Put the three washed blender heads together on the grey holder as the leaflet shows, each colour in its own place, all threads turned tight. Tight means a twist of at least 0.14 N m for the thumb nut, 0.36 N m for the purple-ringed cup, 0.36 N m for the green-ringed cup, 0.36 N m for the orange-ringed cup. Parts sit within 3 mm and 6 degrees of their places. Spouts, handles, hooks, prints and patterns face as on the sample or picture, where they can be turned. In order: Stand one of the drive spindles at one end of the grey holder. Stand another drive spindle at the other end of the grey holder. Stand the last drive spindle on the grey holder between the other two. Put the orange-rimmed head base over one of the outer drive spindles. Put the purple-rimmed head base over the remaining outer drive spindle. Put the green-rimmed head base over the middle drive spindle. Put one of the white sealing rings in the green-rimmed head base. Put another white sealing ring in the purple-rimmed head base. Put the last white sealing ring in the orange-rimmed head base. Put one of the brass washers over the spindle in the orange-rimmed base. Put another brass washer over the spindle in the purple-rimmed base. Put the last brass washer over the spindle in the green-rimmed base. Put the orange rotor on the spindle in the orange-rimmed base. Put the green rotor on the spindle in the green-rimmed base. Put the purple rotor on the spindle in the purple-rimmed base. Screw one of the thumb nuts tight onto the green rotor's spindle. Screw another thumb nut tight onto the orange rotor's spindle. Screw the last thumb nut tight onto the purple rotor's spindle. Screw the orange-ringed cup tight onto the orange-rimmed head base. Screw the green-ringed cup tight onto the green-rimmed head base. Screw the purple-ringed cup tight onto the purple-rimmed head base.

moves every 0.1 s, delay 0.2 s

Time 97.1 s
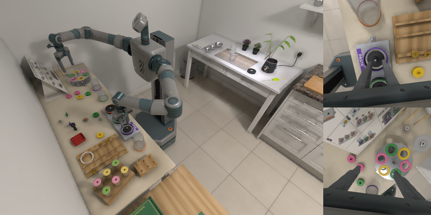C546 R295711574500600500521500598108e328663650 L432739438499600501422500437033e512666414

L413501491504499504500
L415505491504499504500
L421508492503500505500
L429509492503500504500
L445508494502500504500
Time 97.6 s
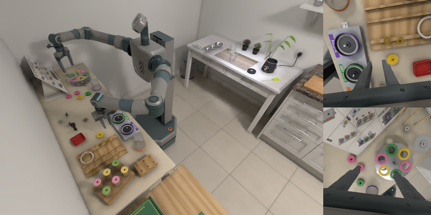C546 R295711574500600500521500598108e328664650 L396738433495600508423501436033e484666416

L460506495
L477504497
hold
hold
hold
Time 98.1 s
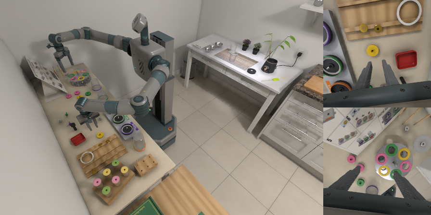C546 R295711574500600500521500598108e328664650 L380741431492599510423501436033e470669419

hold
hold
hold
L502499500
hold
L502499499
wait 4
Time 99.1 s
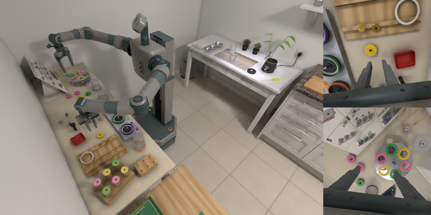C546 R295711574500600500521500598108e328664650 L379741431492599510423500436033e471669419

B505506500
B513516500
B522528499
B529537499
B534543499
B537546499
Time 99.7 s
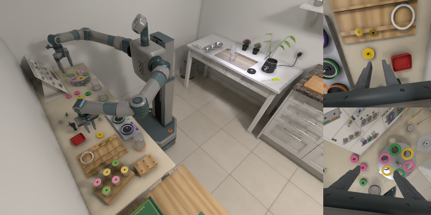C546 R295711564500600499521501598108e328664636 L379741421492599509423499436033e470669405

B537546498
B534543498
B529536499
B522528500
B514517500
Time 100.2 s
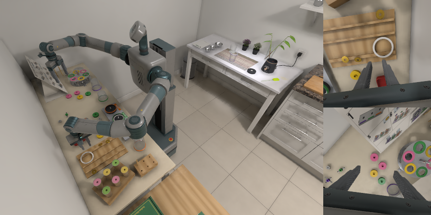C546 R295711533500600500522500598108e329664607 L379741390492599510422500437033e470669375

B505507500
hold
hold
hold
hold
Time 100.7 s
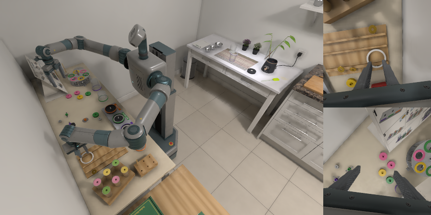C546 R296711526500600500522500598108e329664602 L379741382492599510422500437033e470669369

hold
hold
hold
hold
hold
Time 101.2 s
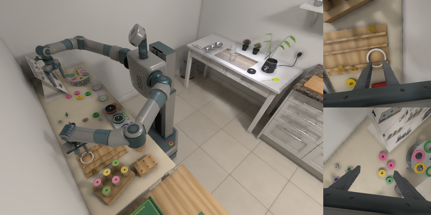C546 R296711525500600500522500598108e329664601 L379741382492599510422500437033e470669369

hold
hold
hold
L501500501
L500503503
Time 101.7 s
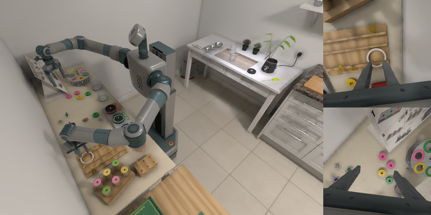C546 R296711525500600500522500598108e329664602 L379741382492599510422500437033e470669369

L498508504
L498512504
L498513503
L499509502
hold
hold
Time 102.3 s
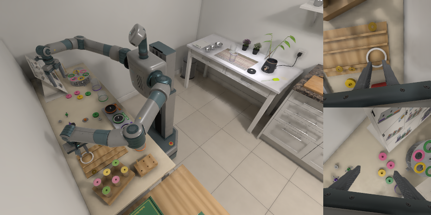C546 R296711525500600500522500598108e329664602 L378745383492599510422500437033e469671370

hold
hold
L502506500
L503512500
L504519500
L504522500
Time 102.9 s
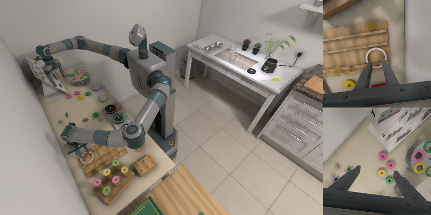C546 R296711525500600500522500598108e329664602 L378746384492599510422500437033e469672370

L503521500
L502517500
L502514500
L502511500
hold
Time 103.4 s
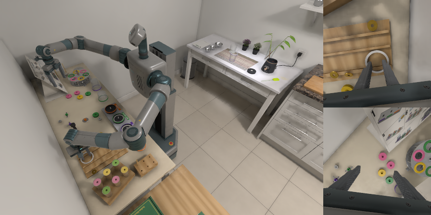C546 R296711525500600500522500598108e329664602 L379755383492599510422500437033e469676370

L501503500501500500512
hold
hold
hold
hold
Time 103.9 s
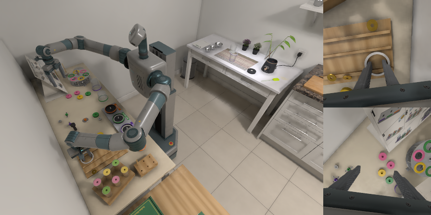C546 R296711525500600500522500598108e329664602 L379757383492599511422501437033e469678370

hold
hold
hold
L502491502
L503482506
L505475521499500500500
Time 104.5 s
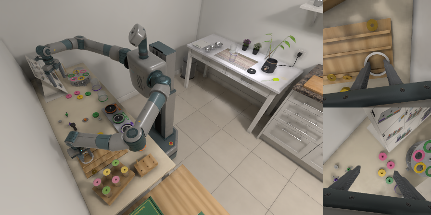C546 R296711525500600500522500598108e329664602 L379756384492599511422501437043e469677370

L508474539
L511476559498500499500
L514479572498500498500e485482506
L515480580498500498500
L517482584498500498500
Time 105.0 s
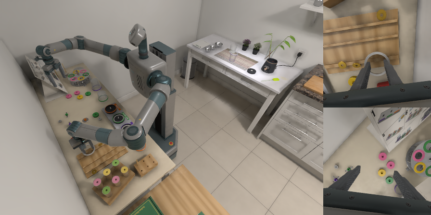C546 R296711525500600500522500598108e329664602 L381748400492599509423500437043e468672370

L517484585498500498500
L518485585498500498500
L517487585498500498500
L517489586498500497500e451485529
L517492587
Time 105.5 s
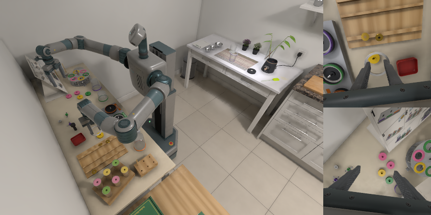C546 R296711526500600500522500598108e329663601 L388741437495600504423499437043e456665376

L517494586499501497500
L518495586498501498500
L518497585498500498500
L517500579498500498500
L515504569
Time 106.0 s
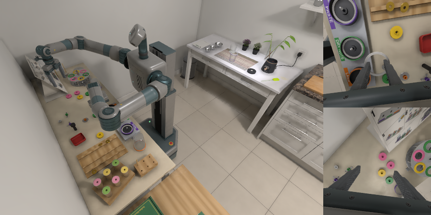C546 R296711525500600500522500598108e329664601 L393739468498600501422499437043e433660392

L511509551
L508512533500500499500e478507525
L505510517e488505514
hold
hold
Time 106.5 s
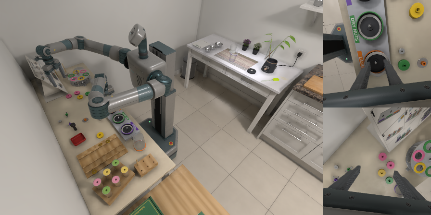C546 R296711526500600500522500598108e329664601 L397742488500600500422500437043e419661407

hold
hold
L501506500
L501513501
L501518501
L502518501
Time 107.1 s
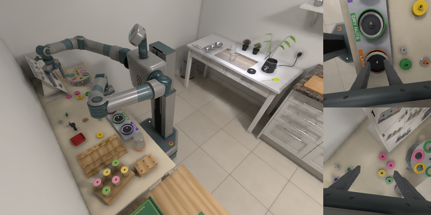C546 R296711526500600500522500598108e329664601 L397744489500600500422500437043e418662408

L501514501
L501511500
L501510500
L501509500
L501508500
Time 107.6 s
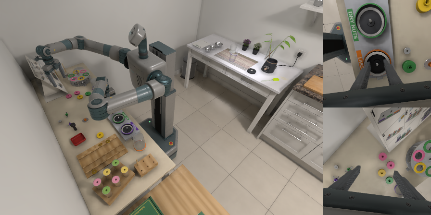C546 R296711526500600500522500598108e329664601 L397750489500600500422500437043e417667408

L502507500
L502505500
hold
hold
L501501500500500500490
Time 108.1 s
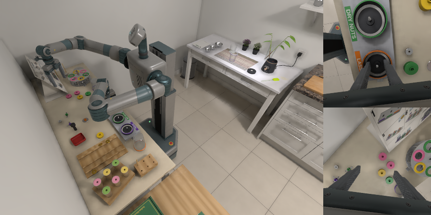C546 R296711525500600500522500598108e329664601 L397753489500600500422500437043e417668409

hold
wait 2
L502500500
L502492500
L502482499
L501464497
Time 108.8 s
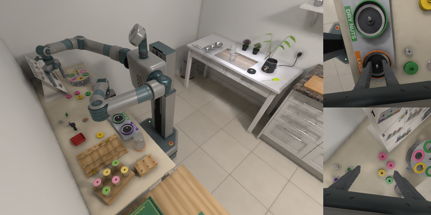C546 R296711525500600500522500598108e329664601 L397753489500600500422500437033e417668409

L501453490501500501504
L500458468503500502500
L500471445504500504500e549486446
L499485426506500505500
L499493417506500505500
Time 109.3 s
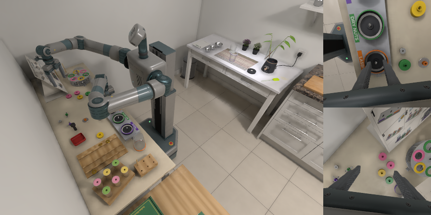C546 R296711526500600500522500598108e329664601 L396740484499600502422500437037e425660400

L500497414506500505500
L500498414506500505500
L499499414506500505500e579516454
L499500414506500505500e577515462
L499502413506500505500e574515469
